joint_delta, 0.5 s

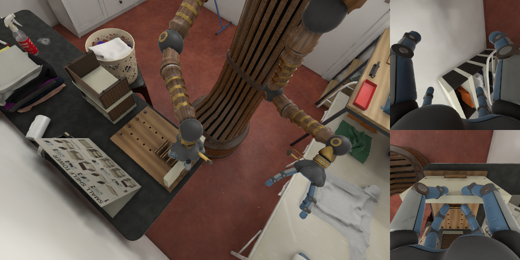R joints -14 57 -65 65 50 -95 100, 618 265 945, -1 -1 -100, 86 -51 0, 52, tips 0 -36 179, 36 0 179, 0 36 179, -36 0 179. L joints 26 -8 50 123 54 -85 -21, 380 664 999, 81 14 -57, -40 -59 -70, 195, tips 0 110 179, 110 0 179, 0 -110 179, -110 0 179. Torso joints 478. Base. Camera 823 462 1803, -34 -29 -90, -80 60 10

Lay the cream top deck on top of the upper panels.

R501491497498490513498501t500499500i501500500m500500500r500500500 Lm500500500
